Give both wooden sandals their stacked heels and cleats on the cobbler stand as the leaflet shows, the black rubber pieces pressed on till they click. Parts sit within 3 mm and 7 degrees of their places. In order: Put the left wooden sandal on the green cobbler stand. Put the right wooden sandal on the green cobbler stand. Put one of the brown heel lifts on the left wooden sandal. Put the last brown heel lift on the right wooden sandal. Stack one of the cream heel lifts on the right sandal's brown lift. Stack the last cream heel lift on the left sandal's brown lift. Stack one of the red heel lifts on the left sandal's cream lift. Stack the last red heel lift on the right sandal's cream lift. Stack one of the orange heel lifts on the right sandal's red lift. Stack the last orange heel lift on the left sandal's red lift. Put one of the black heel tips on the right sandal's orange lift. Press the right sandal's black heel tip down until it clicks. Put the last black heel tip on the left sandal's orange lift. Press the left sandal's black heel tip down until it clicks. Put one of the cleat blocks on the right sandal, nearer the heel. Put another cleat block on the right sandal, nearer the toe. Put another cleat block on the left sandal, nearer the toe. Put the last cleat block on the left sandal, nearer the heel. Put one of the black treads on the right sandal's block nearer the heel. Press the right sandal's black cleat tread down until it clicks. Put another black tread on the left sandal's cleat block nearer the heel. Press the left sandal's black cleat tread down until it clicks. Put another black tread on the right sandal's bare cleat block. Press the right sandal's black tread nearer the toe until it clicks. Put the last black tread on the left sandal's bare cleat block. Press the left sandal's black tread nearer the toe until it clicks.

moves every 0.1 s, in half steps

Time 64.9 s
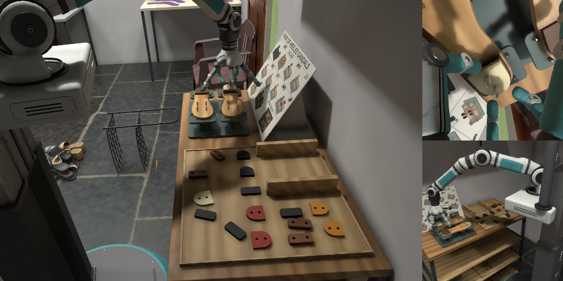C534 R514632547500600501492499600057t500463638i608465633m522530638r478530638l390464632e455514485

R490442447500508500500t500499501i505498496
R485444416500514500500t500499501i503499497l497499498
R482454394500518500500t500499501i501500499
R478470380500520500500i503499497
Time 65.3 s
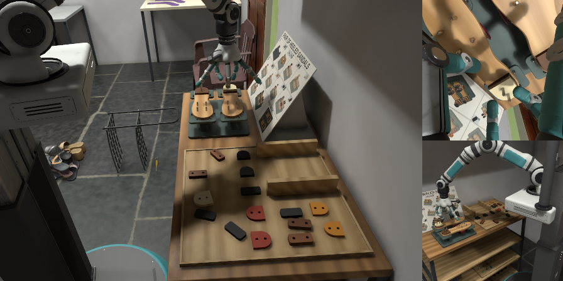C534 R510622528500600501502499600060t500462640i610464632m523531640r477531640l387463629e453495476

R476482376497522501500
R475492374497522501500
R475500374499522502500
R475504374500522500500
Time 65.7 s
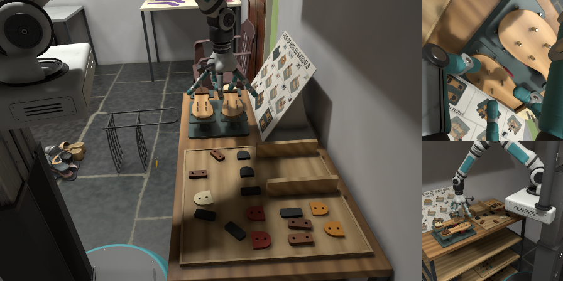C534 R505621502500600501519499598061t500462640i611464630m523531640r477531640l387463629e451481464

R477508375498522499500
R477510375497522501500
R477514375499522502500
R477518375500522500500
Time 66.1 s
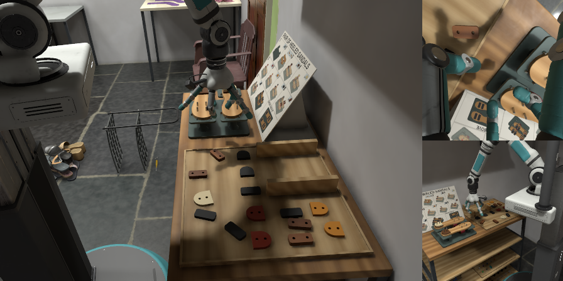C534 R500624475500600501535499594061t500462640i611464630m523531640r477531640l387463629e452475452

R476522376498520499500
R476522376497520501500
R476526376499522502500
R477530379500522500500
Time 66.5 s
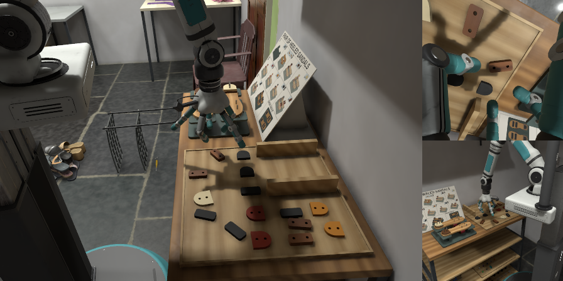C534 R495629453500600501547499588061t500462640i611464630m523531640r477531640l387463629e455473440

R477534379498520499500
R477536379498520499500
R477540382498520499500
R479546390498520499500
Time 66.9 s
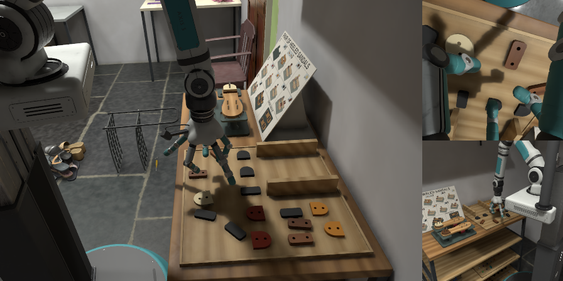C534 R490637427500600501560499580061t500462640i612464630m523531640r477531640l387463629e461477425

R483550404498518499500
R486550429499512502500
R492542458499506502500
R495528481498504499500
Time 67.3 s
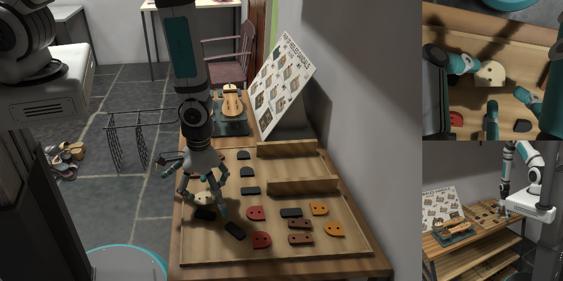C534 R487648411499600501567500574061t500462640i611464630m523531640r477531640l387463629e467485414

R497512493
hold
hold
hold
